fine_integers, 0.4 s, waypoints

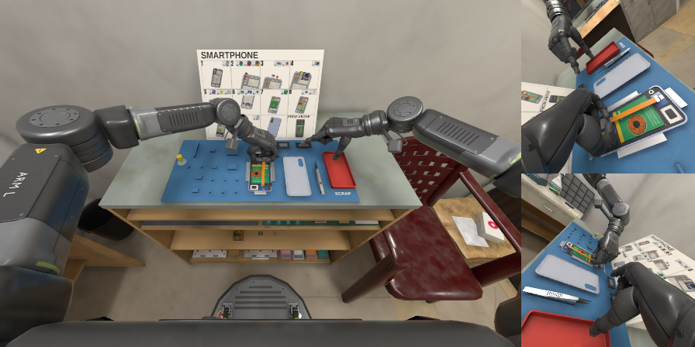R 506 -194 75, 9 33 -94, 24 91 35, 72, tips 15 -12 123, 15 106 124, 6 43 74, -10 40 66, -21 39 60. L 504 -14 19, 0 -2 -100, -8 100 -2, 0, tips 18 -35 106, 19 -57 108, 6 -44 66, -10 -42 59, -22 -41 54. Base. Head 0 50. Camera 90 -2 494, 61 0 -79, 0 -100 0
50626,-19369,7453,3924,30222,5375,7156,1484,-1192,12306,1493,10580,12362,581,4348,7407,-1020,4025,6596,-2138,3927,5964,50395,-1407,1884,1188,-31353,300,45,1754,-3471,10626,1871,-5682,10816,639,-4350,6636,-1038,-4167,5894,-2180,-4121,5354,0,0,0,-17,8744

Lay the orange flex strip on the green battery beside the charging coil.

50635,-19354,7458,3922,30221,5382,7159,1491,-1170,12347,1494,10591,12364,579,4347,7397,-1021,4010,6668,-2102,3940,5964,50581,-1340,1746,1738,-31419,294,0,1758,-3739,10490,1937,-5306,10620,634,-4350,6681,-1059,-4189,5878,-2134,-4117,5341,2,-7,-1,-39,8723
